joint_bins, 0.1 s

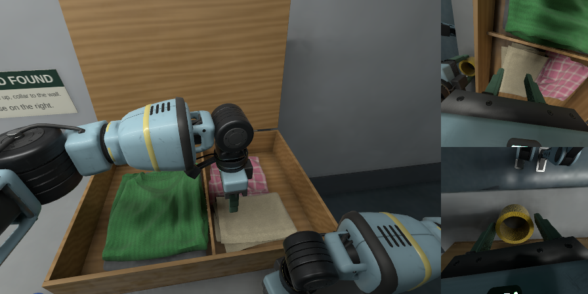R joints 84 41 -102 131 59 -82 74, 290 -145 37, 0 1 -100, -33 94 1, 80. L joints 102 9 -88 88 87 -89 -3, 454 -26 184, -3 -4 -100, 99 15 -3, 44. Torso joints 475. Base. Head 0 40. Camera 151 0 605, 77 0 -64, 0 -100 0

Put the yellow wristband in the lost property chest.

128 128 128 128 128 128 128 180 128 128 128 128 128 128 128 102 128 128 128 128 128 128
